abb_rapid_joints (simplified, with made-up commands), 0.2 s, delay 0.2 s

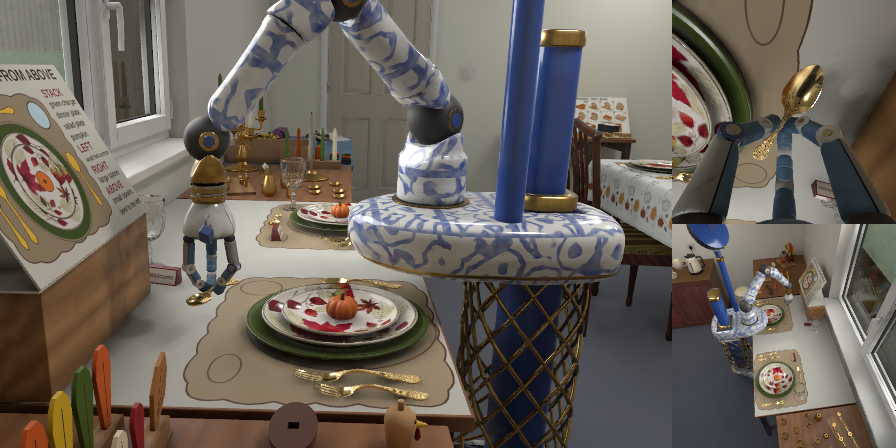R joints -42 44 -15 101 18 37 39, 470 244 88, 0 1 -100, 93 -37 0, 3, tips 0 -13 147, 6 4 146, -6 4 146. Torso joints 560. Base. Camera 266 1224 457, -1 -97 -25, -100 0 2
MoveAbsJ [-41.7,44.2,-14.7,101.1,17.6,36.6,38.7], v10, fine, tool0;
g_MoveTo 2.7;
Set_thumb [0.0,-13.2,146.7];
Set_index [5.9,4.3,145.7];
Set_middle [-6.0,4.5,145.8];
Set_torso [560.4];
Set_base [0.0,0.0,0.0];

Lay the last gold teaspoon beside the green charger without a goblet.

MoveAbsJ [-34.7,43.4,-9.5,106.8,13.5,30.6,21.7], v150, fine, tool0;
g_MoveTo 0.0;
Set_thumb [0.0,-4.7,142.5];
Set_index [-2.3,-1.4,140.2];
Set_middle [1.8,-1.2,140.3];
